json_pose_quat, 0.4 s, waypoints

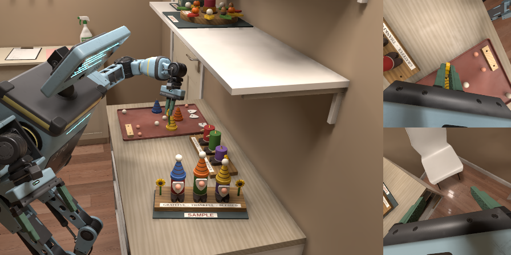R 367 -471 267, 55 -14 -82, -25 -97 0, 110. L 377 452 143, -9 -32 -94, -97 25 1, 10. Base. Camera 840 -1062 920, -20 86 -48, 97 25 5
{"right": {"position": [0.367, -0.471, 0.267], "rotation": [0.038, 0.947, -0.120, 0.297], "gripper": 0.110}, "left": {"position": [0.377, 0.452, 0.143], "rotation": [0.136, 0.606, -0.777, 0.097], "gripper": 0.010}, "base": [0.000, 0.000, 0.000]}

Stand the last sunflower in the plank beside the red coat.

{"left": {"position": [0.500, 0.482, 0.133], "rotation": [0.110, 0.789, -0.583, 0.156], "gripper": 0.000}}
